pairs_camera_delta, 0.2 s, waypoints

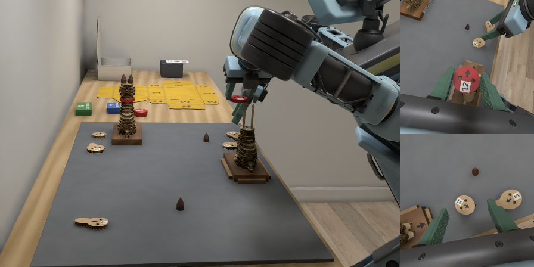R 109 -52 1569, -47 84 29, 7 -29 96, 67. L 100 -101 1330, -17 55 82, 98 -2 22, 44. Base. Camera 515, 4 -95 -30

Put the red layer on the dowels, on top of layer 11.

R: position x=+1 y=-3 z=+29 rotation rx=-1.5 ry=+18.9 rz=+2.9 | L: position x=+24 y=-3 z=+14 rotation rx=-0.2 ry=+4.3 rz=+1.3 grip=-9 | base forward=+0 left=+0 turn_left=+0.0
